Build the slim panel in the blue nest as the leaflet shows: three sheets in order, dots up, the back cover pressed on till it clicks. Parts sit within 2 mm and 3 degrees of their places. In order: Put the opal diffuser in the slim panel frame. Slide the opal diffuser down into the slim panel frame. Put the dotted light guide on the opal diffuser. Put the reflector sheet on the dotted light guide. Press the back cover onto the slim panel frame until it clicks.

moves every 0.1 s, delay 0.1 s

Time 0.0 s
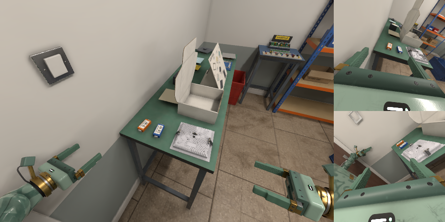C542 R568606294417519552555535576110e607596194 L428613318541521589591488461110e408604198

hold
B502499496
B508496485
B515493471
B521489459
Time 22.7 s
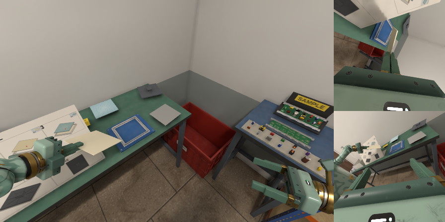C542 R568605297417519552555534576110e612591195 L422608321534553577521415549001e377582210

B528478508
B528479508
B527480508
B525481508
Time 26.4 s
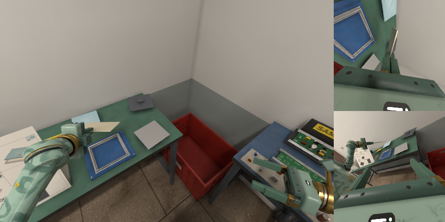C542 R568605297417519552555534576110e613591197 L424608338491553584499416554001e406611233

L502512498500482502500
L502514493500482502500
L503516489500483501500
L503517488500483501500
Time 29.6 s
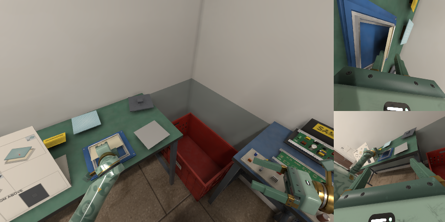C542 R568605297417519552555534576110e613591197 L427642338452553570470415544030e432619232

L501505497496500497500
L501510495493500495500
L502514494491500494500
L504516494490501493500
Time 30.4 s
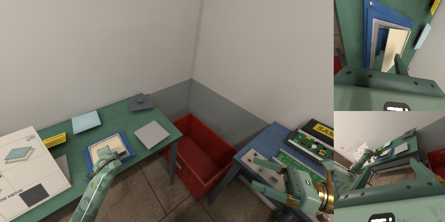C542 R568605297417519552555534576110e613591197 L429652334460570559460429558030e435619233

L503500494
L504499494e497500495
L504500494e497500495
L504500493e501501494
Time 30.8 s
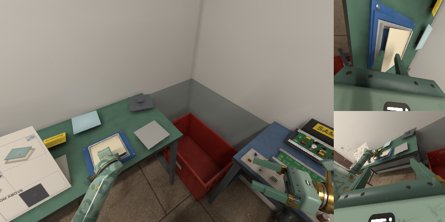C542 R568605297417519552555534576110e613591197 L431652332460571558460429559030e436619231

L506495491
L508488488501500500500
L509480486502500501500
L510474485502500502500
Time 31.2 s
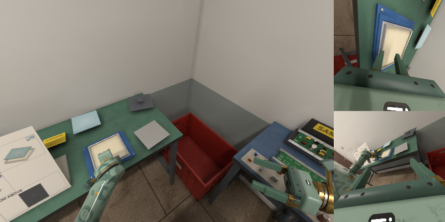C542 R568605297417519552555534576110e613591197 L434648327460570558460429558030e437619228

L509471486502500502500
L507472488503500502500
L506478491
L504484495502500501500
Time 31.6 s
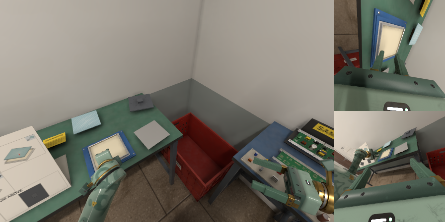C542 R568605297417519552555534576110e613591197 L437636321458567561462426555030e442618222

L502491497
hold
L500499500
hold
hold
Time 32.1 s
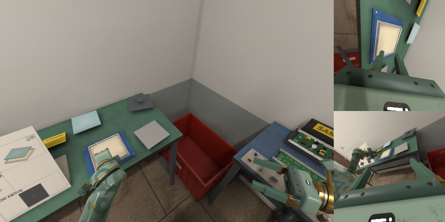C542 R568605297417519552555534576110e613591197 L438633321458566562463425555030e443618221

hold
B500500502
B501499507
B502498515
B503497523
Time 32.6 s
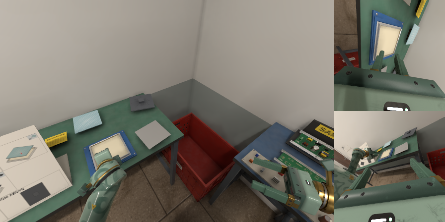C542 R568605297417519552555534576110e613591196 L438633321458566562463425554030e443618222

B503495531
B504494538
B505494545
L500500500 B506493552
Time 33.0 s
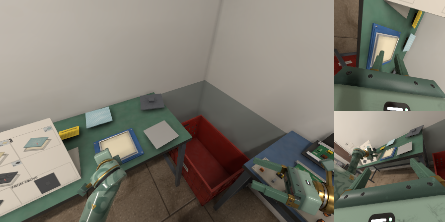C542 R568605297417519552555534576110e613591195 L438633321458566562463425554030e443618222

B507492559
B507491564
B508491569
B508490573
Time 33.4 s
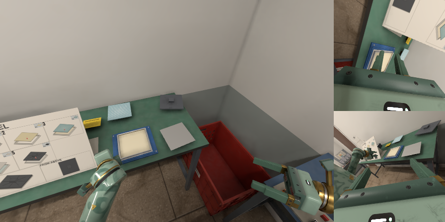C542 R568605297417519552555534576110e612591194 L438633320458566562463425555030e443618222

B509489577
B509489580
B510489582
B510489583
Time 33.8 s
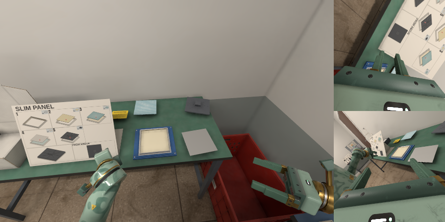C542 R568605297417519552555534576110e612591193 L438633320458566562463425555030e442618223

B510489583
B510489584
B509489582
B509489580
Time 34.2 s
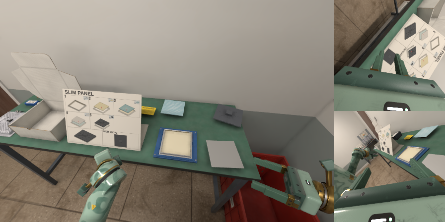C542 R568605297417519552555534576110e612591193 L438633321458566562463425555030e443618223

B509490577
B509490574
B508490570
B507491565
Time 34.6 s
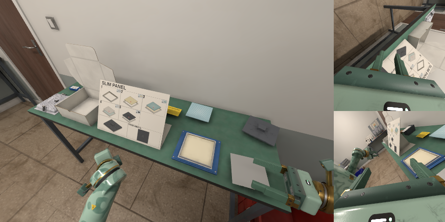C542 R568605297417519552555534576110e612591193 L438633320458566562463425555030e443618222

B507492559
B506493553
B505494547
B504495540
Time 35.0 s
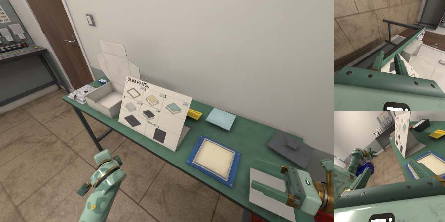C542 R568605297417519552555534576110e613591194 L438633320458566562463425555030e443618222

B504495532
B503496525
B502498517
B501499508
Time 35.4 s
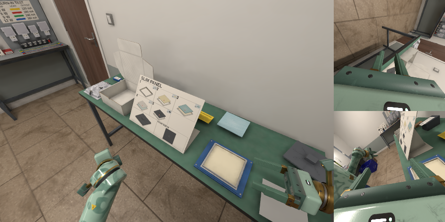C542 R568605297417519552555534576110e613591196 L438633320458566562463425555030e443618221

hold
hold
hold
hold
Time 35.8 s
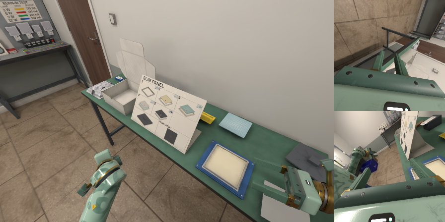C542 R568605297417519552555534576110e613591197 L438633321458566562463425554030e443618221

hold
R500499501
R501499504500502501500
R503498511500505503500e498504503
R505497518500508506500e497506505
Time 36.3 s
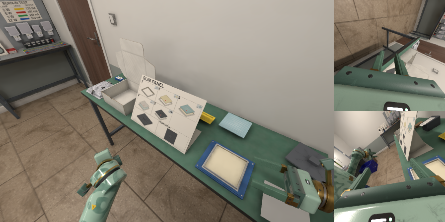C542 R568605298418518554557535575110e613592197 L438633321458566562463425554030e443618221

R507495525500512508500e496508508
R510495531500515511500e494510510
R514494537499517513500e493513513
R518494542498520516500e492514516
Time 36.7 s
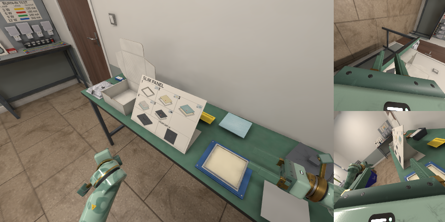C542 R572603310427508568564544564110e612595200 L438633321458566562463425554030e443618221

R521495546498523519500e491515518
R525497547497524521500e489516520
R528501547495525523500e488516523
R530505547493526525500e487515526
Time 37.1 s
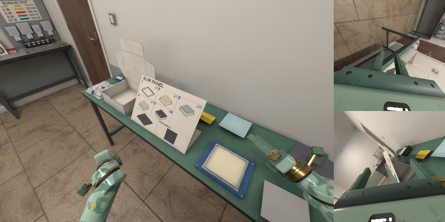C542 R581602330453494588565565540110e608601209 L438633320458566562463425555030e443618221

R530510546492527526500e487514529
R528515543492527527500
R525521539491526527500
R521525535489525527500
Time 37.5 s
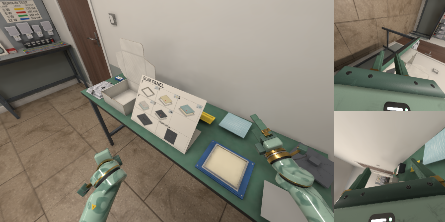C542 R593607349491494599544590509110e602608221 L438633320458566562463425555030e443618221

R515528531488524526500
R509530525488523523500e484506536
R503529521488522521500e485503535
R499526516488521518500e487500535
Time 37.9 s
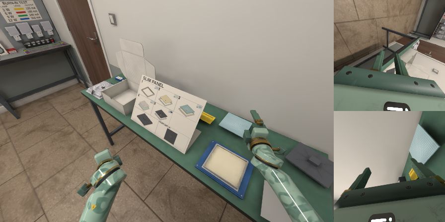C542 R598619362524513596507599484110e597610236 L438633320458566562463425555030e443618221

R496523512488519515500e488498534
R493520508488517512500e489496532
R492515505489515509500e489494529
R491510503490514507500e489494526
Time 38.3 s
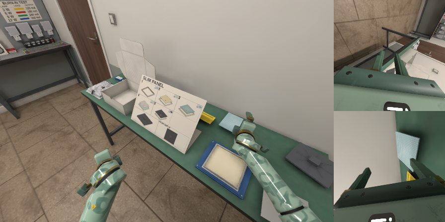C542 R596629367544536583480593470110e591610250 L438633320458566562463425554030e443618221

R492506501492512505500e491494523
R493504500493510503500e492494519
R494502499494508502500e494495516
R495500499495506501500e495496512
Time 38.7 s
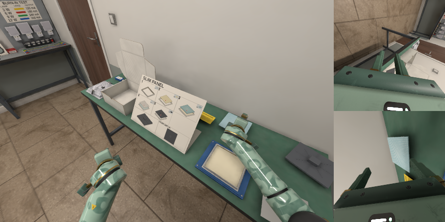C542 R592632368553548570469588464110e587607260 L438633321458566562463425554030e443618221

R497499500497504500500e496497508
R498499500
hold
hold
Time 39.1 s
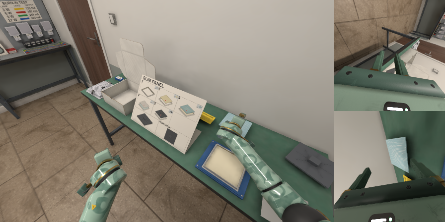C542 R591632368557550565467586462110e585606264 L438633320458566562463425555030e443618221

R501501500500500500460
R501507502500500500460
R502516504500500500460
R503527506500500500477
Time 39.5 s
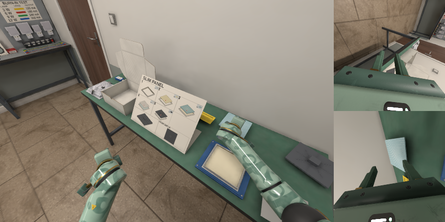C542 R591634368557550565467586462069e585606264 L438633321458566562463425554030e443618221

R504534508
R507533511
R510529514
R512521515500500501500
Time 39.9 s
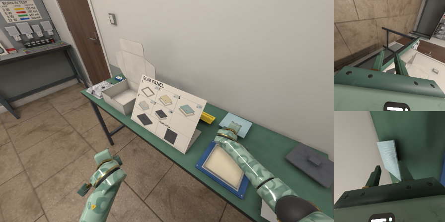C542 R593648372557550565467586462048e583604268 L438633320458566562463425555030e443618221

R513514514
R512509513
R510507510
R505504506
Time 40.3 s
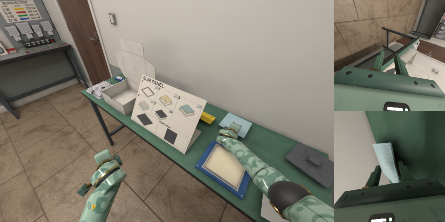C542 R598654378557551565467586462048e580600276 L438633320458566562463425555030e443618221

R502501502
hold
R500500500
hold
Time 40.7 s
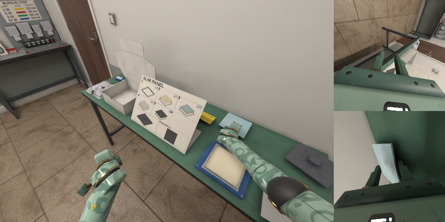C542 R599655379556551565467586462048e579598278 L438633320458566562463425555030e443618221

hold
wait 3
R499499500
hold
hold
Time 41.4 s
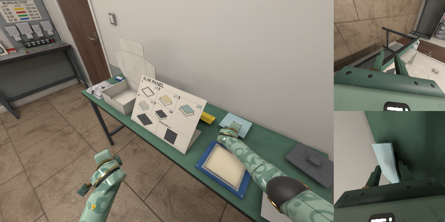C542 R599655380556551565467586462048e579598278 L438633320458566562463425555030e443618221

R500499499
hold
R500499498500500500476
R498497497
R497494496500500500466
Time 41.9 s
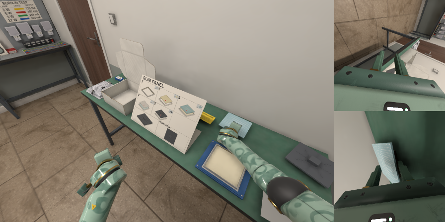C542 R599655379556551565466586462034e579598278 L438633320458566562463425555030e443618221

R497491497
R498492497
R500491500
R503486503
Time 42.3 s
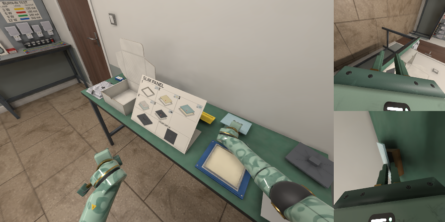C542 R598651379557549566468587463009e581600275 L438633321458566562463425554030e443618221

R505480507
R505475502498501502500e510496501
R500470491498502501500e513502491
R496462478500503500500
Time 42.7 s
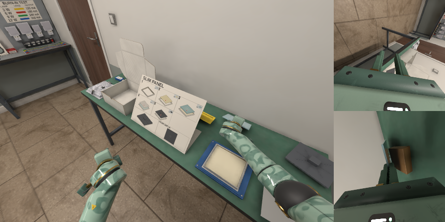C542 R600642380557550565467586462003e584599275 L438633320458566562463425555030e443618221

R494460467501505499500
R492462459500505498500
R491466456500505498500
R487472454500504498500
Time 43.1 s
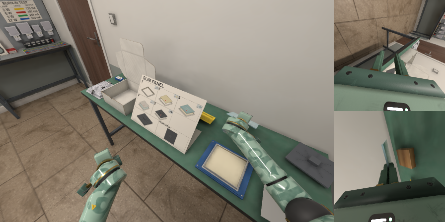C542 R598626367561550562466586463003e588604265 L438633320458566562463425555030e443618221

R482479452500503498500
R477487451499501498500
R474494452498498498500e490514466
R471500453498497499500e492511464
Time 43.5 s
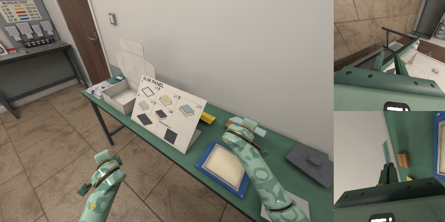C542 R591617347564550559466587464003e584612251 L438633320458566562463425555030e443618221

R469506454498496499500e492510463
R468508455498495500500
R469509458497494500500
R473508464497495500500
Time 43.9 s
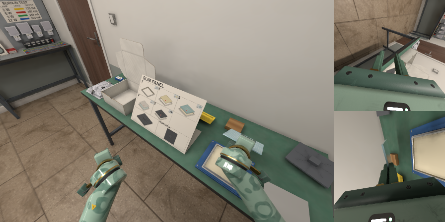C542 R578618327560551562469586459003e581616235 L438633320458566562463425555030e443618221

R480506472498497500500
R487503483499498500500
R494502492
R498501498
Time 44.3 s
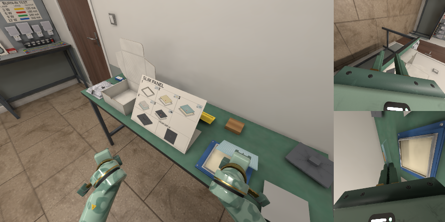C542 R569621315556553563472584454003e578617225 L438633321458566562463425554030e443618221

hold
hold
hold
R500508501
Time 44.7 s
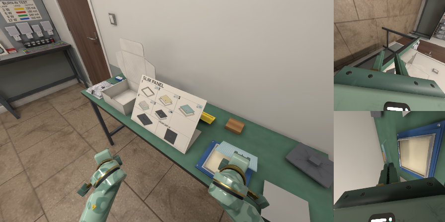C542 R569621314556553563472584454003e578617225 L438633320458566562463425555030e443618221

R499518504
R499527506e509498503
R499532507e510498504
R500530506e506498503
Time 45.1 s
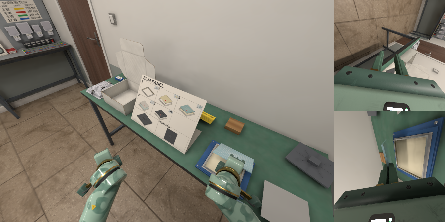C542 R569630316557553563472584454003e580617225 L438633320458566562463425555030e443618221

R500523504e503499503
R500513503
R499505503
R498501505500500499500
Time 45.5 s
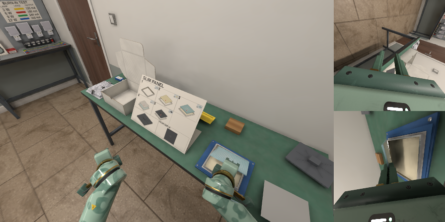C542 R568639318556553563472584454003e582616226 L438633320458566562463425555030e443618221

R498500506
R499500505500500501500
R501501503501500502500
R502502501503500503500
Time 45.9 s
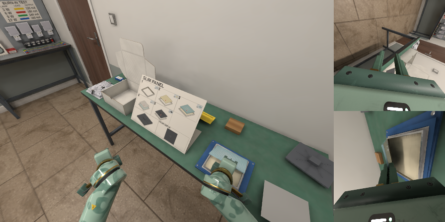C542 R568639320556554563472584454003e581617228 L438633320458566562463425555030e443618221

R503503500504500503500
R503504500503500503500
R503504500502500502527
hold
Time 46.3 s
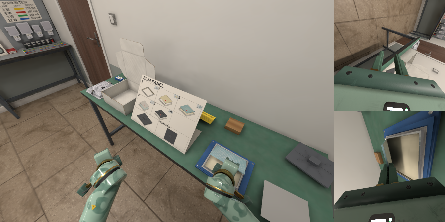C542 R569641320553554565468584457003e583616227 L438633321458566562463425554030e443618221

hold
hold
R500500499500500501500
R500505497497500503500
R499511495493500506500
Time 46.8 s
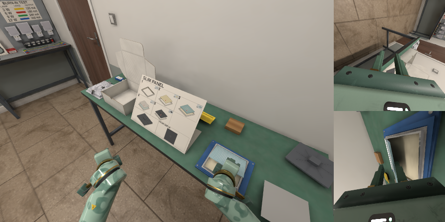C542 R569641320553554566467584457030e584616227 L438633320458566562463425554030e443618221

R497515494491501507500
R496518494491500507500
R496517494492500506500
R496514494494500505500
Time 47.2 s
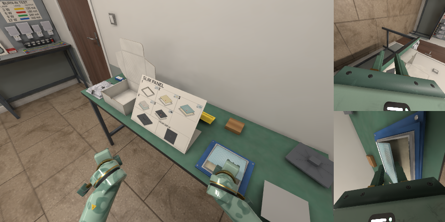C542 R568648318548566559460575448030e582616226 L438633320458566562463425555030e443618221

R496508495
R497503496499500501500
R496500496
R496499495
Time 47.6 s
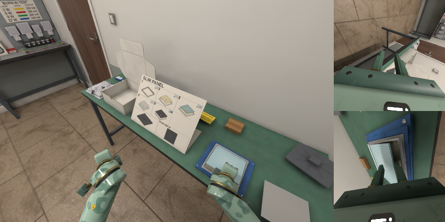C542 R567652316544571555456570444030e581617225 L438633320458566562463425555030e443618221

R496499494
R495499494
R493495491e498500496
R491489488
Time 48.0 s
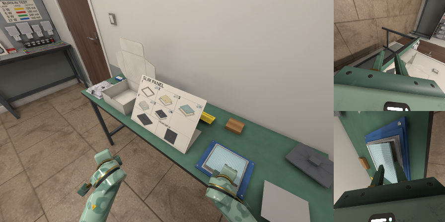C542 R565651313544571555456570444030e580617223 L438633320458566562463425554030e443618221

R489481487501500499500
R488474487502500498500
R489470487503500497500
R491471489503500497500
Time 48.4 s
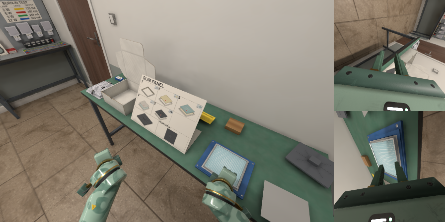C542 R560644308545570556457572445030e577617219 L438633320458566562463425554030e443618221

R493477492502500498500
R495484495502500499500
R498491497
hold
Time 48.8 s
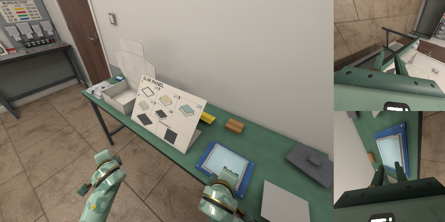C542 R557634304547566558459575448030e573618216 L438633320458566562463425554030e443618221

R500499500
hold
hold
R506501492500500499518
R514502484501499499500
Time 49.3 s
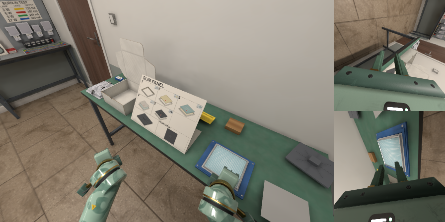C542 R557633304547566558459575448031e572618216 L438633320458566562463425555030e443618221

R524504475502498499500e538486475
R531505468502498499500e548478469
R535506464502498498500e552470466
R536506462502498498500e554462466
